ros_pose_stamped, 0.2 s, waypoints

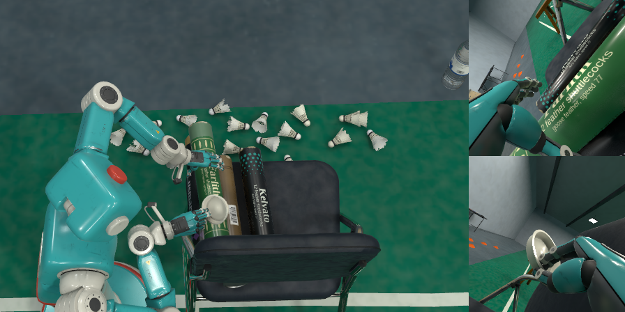R 352 78 755, 72 44 -54, 63 -9 77, 0, tips 9 25 81, 15 33 83, 4 35 83, -6 28 38, -15 27 35. L 355 282 563, 16 -2 -99, -98 -10 -16, 63, tips 10 18 76, 14 -80 76, 3 -80 76, -8 -80 75, -19 -77 61. Camera 355 -480 2087, 5 47 -88, 100 -6 2
right_pose: {position: {x: 0.3516, y: 0.0784, z: 0.7552}, orientation: {x: 0.579, y: 0.658, z: 0.459, w: 0.145}}
right_gripper: {position: 0.0000}
right_thumb: {thumb_x: 0.0095, thumb_y: 0.0254, thumb_z: 0.0813}
right_index: {index_x: 0.0152, index_y: 0.0329, index_z: 0.0827}
right_middle: {middle_x: 0.0036, middle_y: 0.0345, middle_z: 0.0827}
right_ring: {ring_x: -0.0063, ring_y: 0.0281, ring_z: 0.0376}
right_little: {little_x: -0.0146, little_y: 0.0273, little_z: 0.0345}
left_pose: {position: {x: 0.3552, y: 0.2825, z: 0.5634}, orientation: {x: -0.739, y: 0.669, z: -0.065, w: 0.046}}
left_gripper: {position: 0.0634}
left_thumb: {thumb_x: 0.0099, thumb_y: 0.0177, thumb_z: 0.0760}
left_index: {index_x: 0.0139, index_y: -0.0795, index_z: 0.0759}
left_middle: {middle_x: 0.0031, middle_y: -0.0801, middle_z: 0.0763}
left_ring: {ring_x: -0.0082, ring_y: -0.0801, ring_z: 0.0746}
left_little: {little_x: -0.0186, little_y: -0.0775, little_z: 0.0607}

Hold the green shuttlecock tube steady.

right_pose: {position: {x: 0.3517, y: 0.0784, z: 0.7552}, orientation: {x: 0.579, y: 0.658, z: 0.459, w: 0.144}}
right_thumb: {thumb_x: 0.0099, thumb_y: 0.0344, thumb_z: 0.0777}
right_index: {index_x: 0.0144, index_y: 0.0291, index_z: 0.0803}
right_middle: {middle_x: 0.0035, middle_y: 0.0295, middle_z: 0.0801}
right_ring: {ring_x: -0.0064, ring_y: 0.0273, ring_z: 0.0372}
right_little: {little_x: -0.0142, little_y: 0.0268, little_z: 0.0341}
left_pose: {position: {x: 0.3597, y: 0.2826, z: 0.5376}, orientation: {x: -0.738, y: 0.670, z: -0.064, w: 0.047}}
left_thumb: {thumb_x: 0.0100, thumb_y: 0.0178, thumb_z: 0.0759}
left_index: {index_x: 0.0135, index_y: -0.0791, index_z: 0.0756}
left_ring: {ring_x: -0.0082, ring_y: -0.0798, ring_z: 0.0748}
left_little: {little_x: -0.0185, little_y: -0.0776, little_z: 0.0609}
